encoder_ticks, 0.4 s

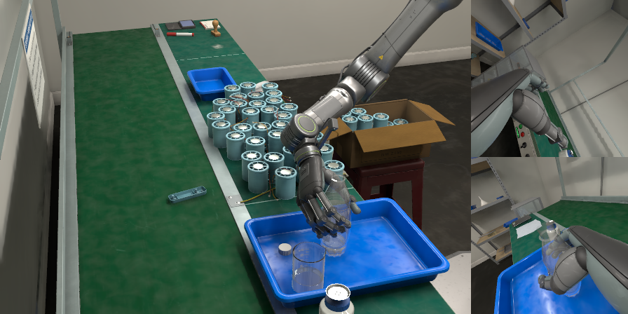R joints 12 32 74 88 -55 -6, 635 -350 117, 1 79 -61, 100 0 1, 51, tips 18 20 147, 25 88 148, 5 90 149, -15 98 144, -33 114 127. L joints 9 33 79 130 -34 -2, 685 376 276, 37 -92 9, -93 -37 2, 114, tips 18 13 147, 25 -124 148, 5 -124 149, -15 -125 145, -33 -123 122. Torso joints 852. Camera 1721 24 894, -75 -46 -48, -52 86 -2
2190,2412,2886,3046,1417,1979,51,18,20,147,25,88,148,5,90,149,-15,98,144,-33,114,127,2153,2424,2946,3527,1656,2021,114,18,13,147,25,-124,148,5,-124,149,-15,-125,145,-33,-123,122,852

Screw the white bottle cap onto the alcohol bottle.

2190,2412,2886,3046,1417,1979,70,18,10,148,25,98,149,5,99,150,-15,104,145,-33,120,124,2153,2424,2946,3527,1656,2022,114,18,13,147,25,-124,148,5,-124,149,-15,-125,145,-33,-123,122,852
